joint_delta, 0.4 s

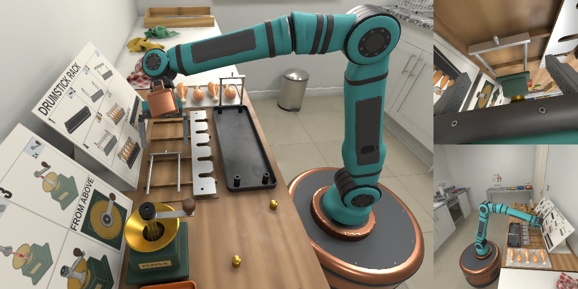R joints 24 14 92 41 85 -109, 758 -153 929, 15 65 -74, -98 22 0, 109. Camera 798 410 1394, -25 -71 -65, -95 33 1

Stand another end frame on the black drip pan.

R501505501517500496500
